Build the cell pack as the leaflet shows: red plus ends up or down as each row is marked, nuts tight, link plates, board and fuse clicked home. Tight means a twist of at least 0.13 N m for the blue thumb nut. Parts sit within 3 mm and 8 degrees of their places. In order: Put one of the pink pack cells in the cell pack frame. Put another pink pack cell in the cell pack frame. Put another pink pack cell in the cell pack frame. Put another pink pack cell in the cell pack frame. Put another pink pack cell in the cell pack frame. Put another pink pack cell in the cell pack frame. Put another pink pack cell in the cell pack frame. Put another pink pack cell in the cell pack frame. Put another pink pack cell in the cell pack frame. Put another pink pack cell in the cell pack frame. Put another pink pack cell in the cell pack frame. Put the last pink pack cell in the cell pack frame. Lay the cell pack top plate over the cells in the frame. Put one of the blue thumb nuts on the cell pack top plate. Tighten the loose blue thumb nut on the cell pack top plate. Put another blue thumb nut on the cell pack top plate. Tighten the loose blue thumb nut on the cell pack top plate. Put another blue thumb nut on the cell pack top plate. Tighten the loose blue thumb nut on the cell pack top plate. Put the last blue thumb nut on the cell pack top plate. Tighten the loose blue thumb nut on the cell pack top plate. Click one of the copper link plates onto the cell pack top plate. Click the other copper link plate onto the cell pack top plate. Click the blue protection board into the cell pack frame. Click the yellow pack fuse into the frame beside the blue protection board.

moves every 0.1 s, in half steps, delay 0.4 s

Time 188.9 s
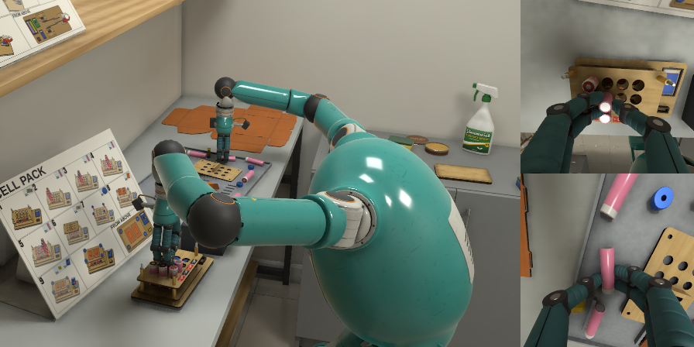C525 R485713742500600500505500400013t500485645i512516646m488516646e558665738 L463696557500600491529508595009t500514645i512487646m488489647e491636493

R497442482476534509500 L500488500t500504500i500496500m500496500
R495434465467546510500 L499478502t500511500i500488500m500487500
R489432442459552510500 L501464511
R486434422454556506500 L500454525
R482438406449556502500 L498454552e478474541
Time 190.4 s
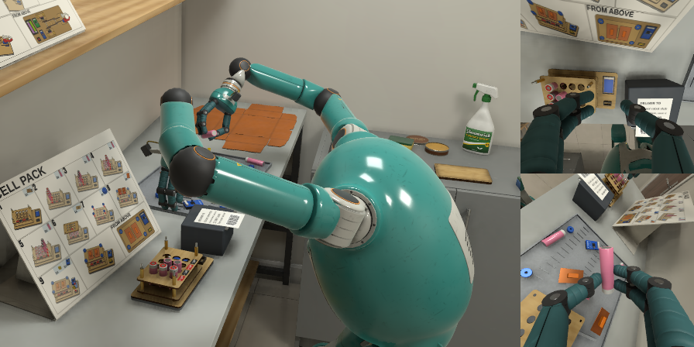C525 R474674691463563432422439486013t500485645i512516646m488515646e566660739 L462677592499600492529508595037t500527646i512474647m488474647e479627521

R475534383431516471500e463592479 L498472596
R478530394439512474500e461590472 L498470596
R482528408448508479500e461584466 L498476590
R486520432461504485500e471564472 L500490571
R491512455474502489500e482544479 L500498552501500503500
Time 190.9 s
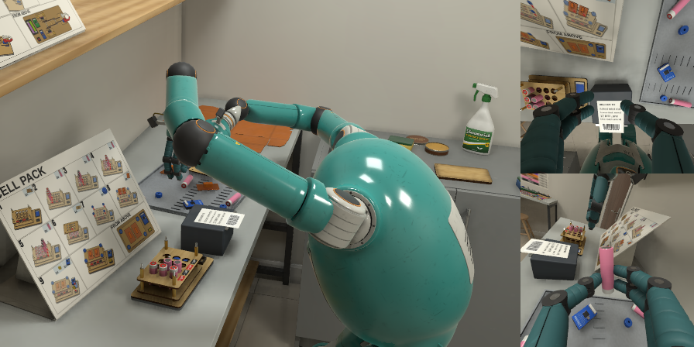C525 R466679659453525415413469539013t500485645i512515646m488515646e562675738 L462669618499600492529508595037t500527646i512474647m488474647e478623548

R497506478 L500508527
L499512510
R500502500500500500500 L499508502
R500502500 L500504500
hold
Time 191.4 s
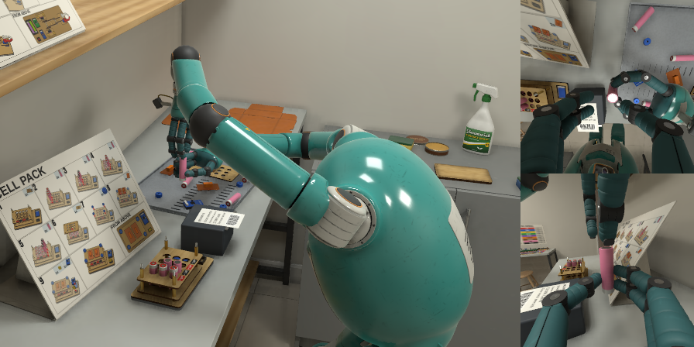C525 R462683640450500413413500550013t500485645i512515646m488515646e553694731 L462665638498600492529508595037t500527646i512474647m488474647e484623572

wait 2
L500504500t500495500i500505500m500506500
L501510503
L499516502t500495500i500505500m500506500
L499518502t500495500i500505500m500506500
L499516502t500495500i500505500m500506500
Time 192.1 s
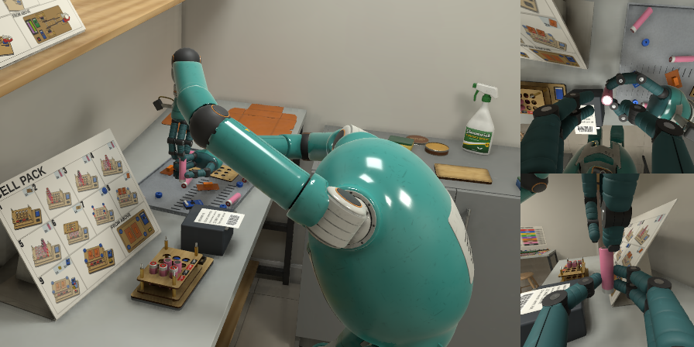C525 R462684640450500413413500550013t500485645i512515646m488515646e553695730 L462666638498600492529508595037t500527646i512474647m488474647e484623573

L500514500t500495500i500505500m500506500
L500510500t500495500i500505500m500506500
L500504500t500495500i500505500m500506500
L500502500t500495500i500505500m500501500
Lt500497500i500505500m500500499
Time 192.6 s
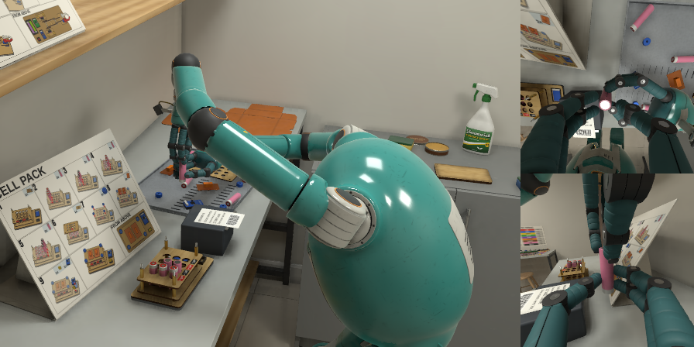C525 R462684640450500413413500550013t500485645i512515646m488515646e553695730 L462670639498600492529508595021t500520646i512480647m488482647e483625573

Lt500501500i500505500
Lt500497499i500502499m500505498
Lt500493497i500504498m500508498
Lt500490497i500504498m500509498
Rt500507497i500494498m500493497 Lt500491497
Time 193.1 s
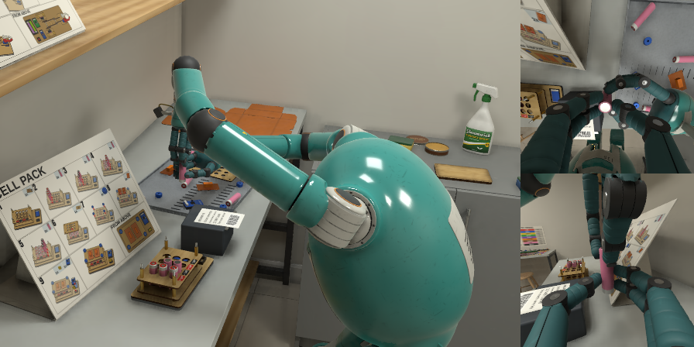C525 R462684640450500413413500550013t500485645i512516646m488515646e553695730 L462671639498600492529508595011t500514646i512487647m488485647e482626572

Rt500502499i500498499m500498499 Li500505498
Rt500499500i500501500m500501500
Rt500498500i500502500m500502500 Lm500509497
Rt500498500i500502500m500502500
Ri500502500m500502500 Lt500491496
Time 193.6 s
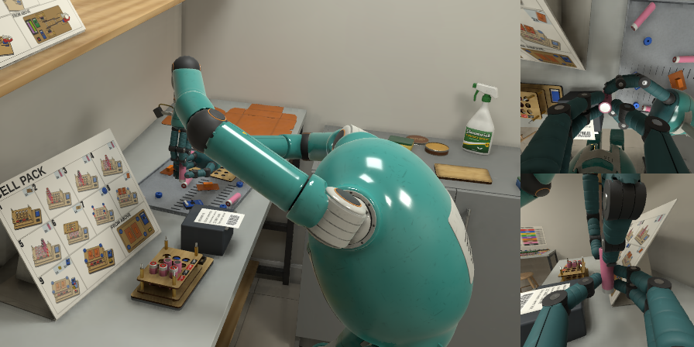C525 R462684640450500413413500550013t500485645i512516646m488515646e553695730 L462671639498600492529508595009t500513646i512488647m488487647e482626572

hold
Ri500499500 Li500506498
Ri500499500
R503500505t500499500 L497498495t500491496i500506497m500510496
R505500510i500501500 L495498490
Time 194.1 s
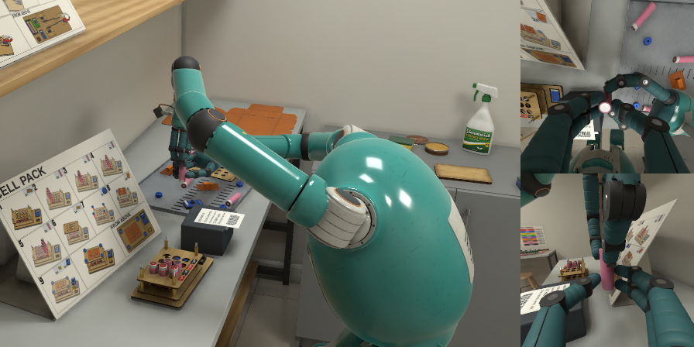C525 R462684640450500413413500550019t500482645i512518646m488518647e553695730 L462671639498600492529508595009t500513646i512488646m488487647e482626572

R505502516504500501500 L491498476
R503502524508500501500t500499500 L489498463t500490496
R490504530518498502500 L488496439
R476504534532496504500t500499500 L489496417t500489495i500506498
R459506535547496505500 L492496396e486490394
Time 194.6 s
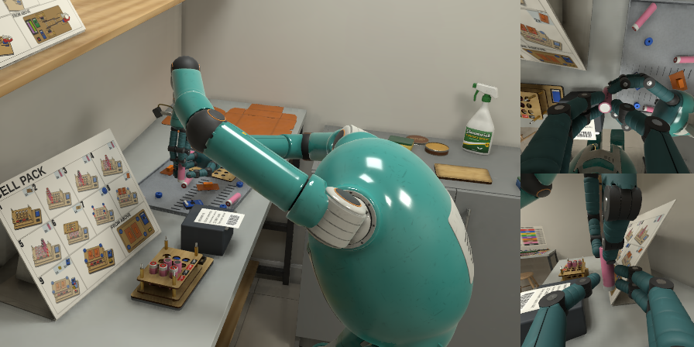C525 R463684641450500413413500550020t500481645i512518646m488519647e554695731 L461671638498600492529508595008t500513645i512489646m488487647e482626571

R444508536558494504500 L494498382e494490382
R437508538563490506500 L496500377
R435508540566486505500 L497500375
R433508539565482502500 L498498377
R431510537563480500500 L498500375
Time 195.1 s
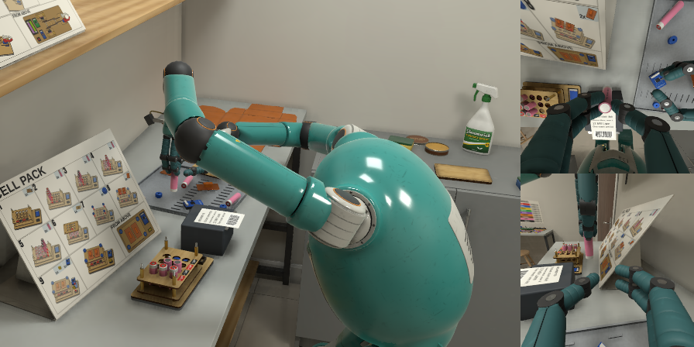C525 R458685649452519414412486546022t500480645i512519646m488519647e552684734 L458671619497600492529508595008t500513645i512488646m488487647e478624552

R432512535563478500500 L498500377e535508392
R434512533562474497500 L497500381e543506400
R443514528561470494500 L497506398
R453520521559468492500 L499514420
R467526512557466487500 L498522447
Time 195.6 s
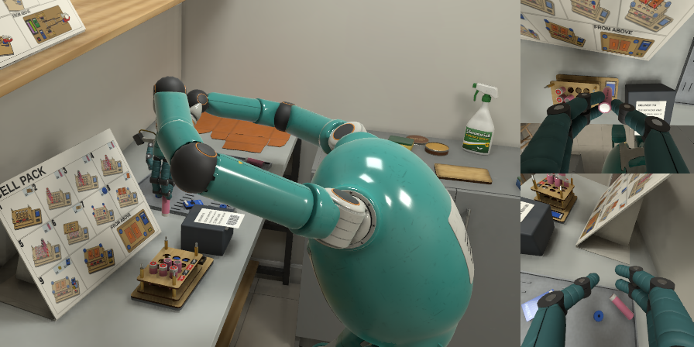C525 R441689661463564433408465516022t500480645i512519646m488519647e530668726 L458671585497600493529508595008t500513645i512488646m488487647e481626519

R480532504556466484500 L499530470
R488534498549468484500 L501536490
R495530496540472486500 L501538498500498500500
R497524495528480490500 L500534500
R499514496517486493500 L499528502
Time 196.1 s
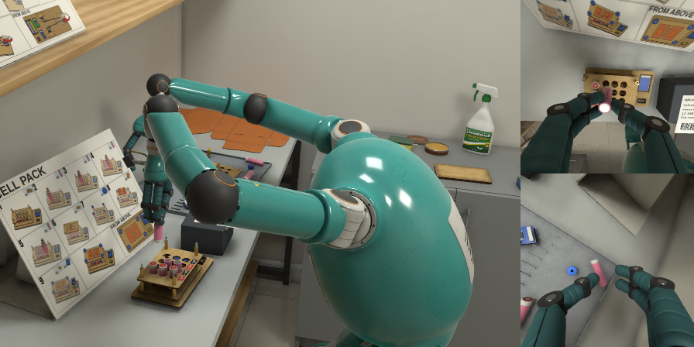C525 R428694669484594469408475471022t500480645i512519646m488519647e508656704 L457674561498600493529508595008t500513645i512488646m488487647e490629499

R501508498 L502522501
R500502500503498499500 L500514500
R500502500 L500506500
hold
hold
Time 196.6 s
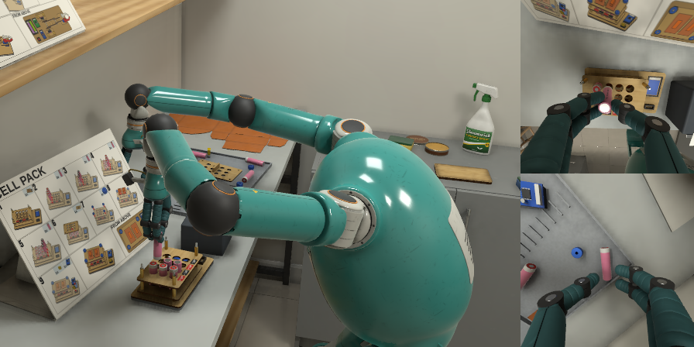C525 R427701669500600499416499446022t500480645i512519646m488519647e499653687 L457683559498600492528508596008t500513645i512488646m488487647e490633497

hold
R500508500 L500502500
R499518502 L498504499501500498500
R499532504e502510507 L497508501499500496500
R499540502 L497512501499500496500
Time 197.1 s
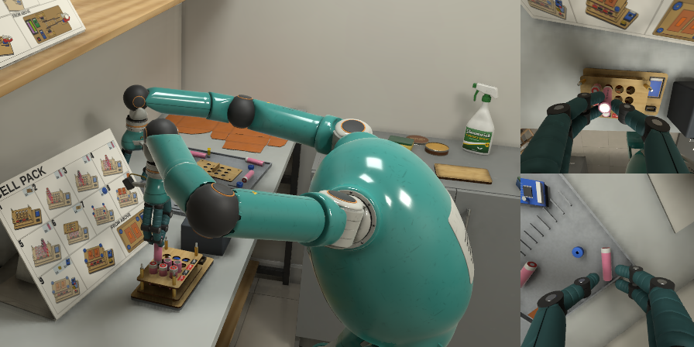C525 R427701669500600500416500445022t500480645i512519646m488519647e499653686 L457685559498600492528508596008t500513645i512488646m488487647e490633496

R499538502 L499514502499500497500
R500532500 L500512500
R500524500 L500510500
R500516500 L500508500
R500508500
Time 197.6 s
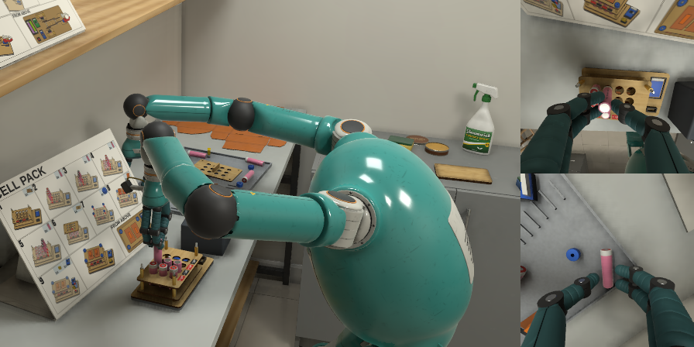C525 R427709669500600500416500445022t500480645i512519646m488519647e499655688 L457687559501600492528507596008t500513645i512488646m488487647e489634497

hold
hold
Rt500503500i500496500m500496500 L500508500
Rt500504500m500495500 L500518500e500500500
Rt500504500i500496500m500495500 L500528500501500498500e501500498
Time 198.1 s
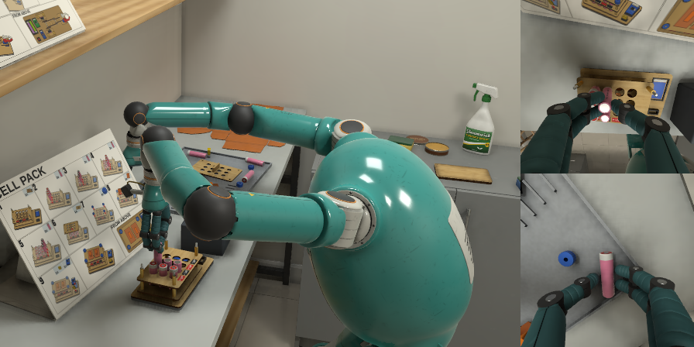C525 R427713670500600500416500445022t500480645i512519646m488519647e499659688 L457689559501600492528508596008t500513645i512488646m488487647e489635497

Rt500504500i500495500m500495500 L500530500e498506499
R500502500t500501500i500499500m500499500 L500524500
Rt500504498i500497498m500496498 L500516500
Rt500509496i500494497m500493497
Rt500511496i500492497m500491497 L500502500
Rm500492497
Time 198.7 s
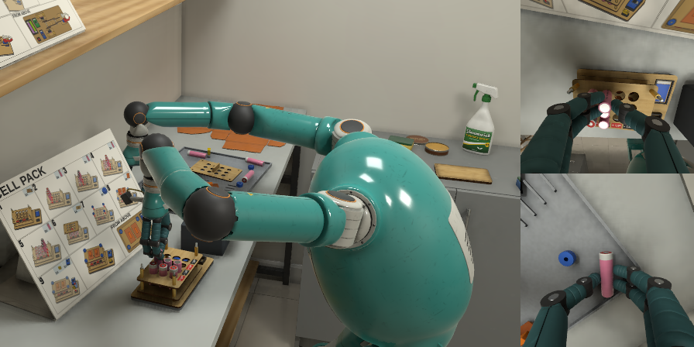C525 R427713670500600500416500445016t500483646i512516647m488515647e499658688 L457694559502600492528507596008t500513645i512488646m488487647e488636497

hold
Lt500492497i500505498m500508497
R500496500 Lt500497499i500502499m500503499
R500490500497502501500 Lt500501500i500499500m500499500
R500478500490508505500 Lt500502500i500498500m500498500
R502468501483514507500 L500498500t500503500i500496500m500496500
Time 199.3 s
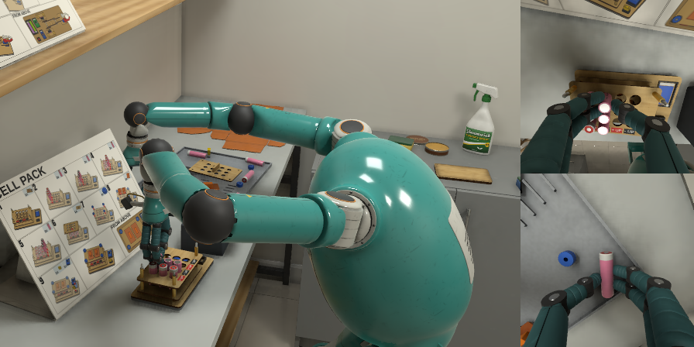C525 R427713670500600500416500445013t500484645i512515646m488515647e499659688 L457696559502600492528507596008t500513645i512488646m488487647e488637497

R506460502471522512500 L500490500t500504500i500495500m500495500
R511454497459528516500 L499478502t500512499i500487500m500487499
R522456490450534517500 L500462513499500502500t500511500m500487499
R533460481444536516500e568524594 L501452528m500492500
R547466471439534512500e576532590 L504450554
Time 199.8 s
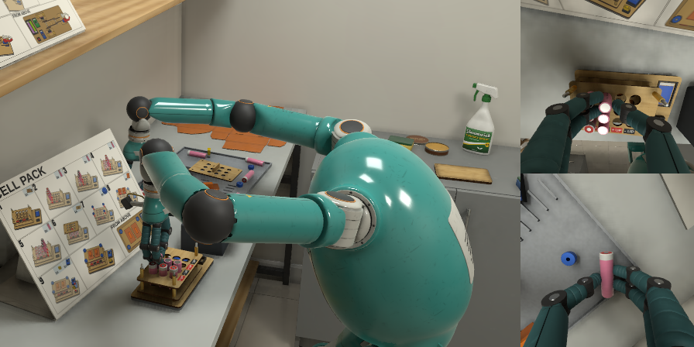C525 R427709669497600493414494450013t500484645i512515646m488514647e501658692 L457696559502600492528507596013t500515646i512486646m488485647e488636497

R556470464436532509500e586538585 L507456582
R560474458436530504500 L507462601m500501500
R560472457434528502500 L507464609499500502500
R561474455433524499500 L506466611e472476598
R561476455431520499500 L508466612e482472601
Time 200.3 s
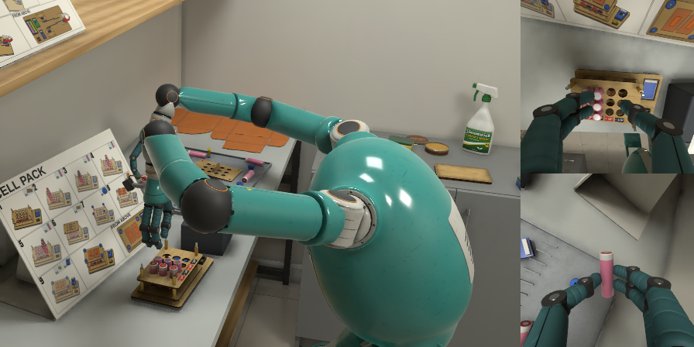C525 R433698664474585455407466488013t500484645i512515646m488514647e517663715 L457686566501600492528507596037t500527645i512474646m488473647e486633502

R561476455430516496500 L508464612501500503500
R559478454430512494500 L506466611
R552478458437508494500 L507466609
R543482466447504495500 L507466609
R531488476461502498500 L508466610501502503500
